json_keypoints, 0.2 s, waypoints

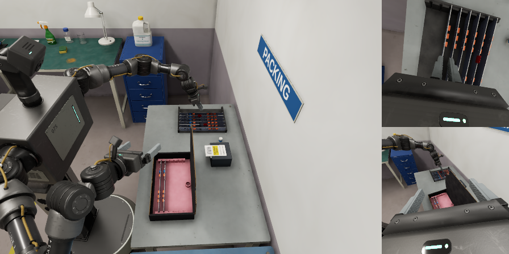R 472 -121 480, 31 89 -34, 94 -22 27, 110. L 654 561 83, 42 3 -91, 8 -100 0, 13. Base. Camera 664 -607 1086, -4 70 -71, 100 8 2
{"right": {"points": [435.1, -227.3, 521.6, 411.0, -106.6, 462.5, 532.8, -134.9, 498.1]}, "left": {"points": [604.5, 557.3, 191.6, 655.8, 544.4, 82.6, 653.1, 577.7, 82.5]}, "base": [0.0, 0.0, 0.000]}

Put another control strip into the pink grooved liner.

{"right": {"points": [434.8, -227.8, 521.7, 410.6, -107.1, 462.7, 532.4, -135.3, 498.4]}, "left": {"points": [606.0, 562.6, 171.8, 658.5, 551.0, 63.3, 655.1, 584.3, 63.2]}}
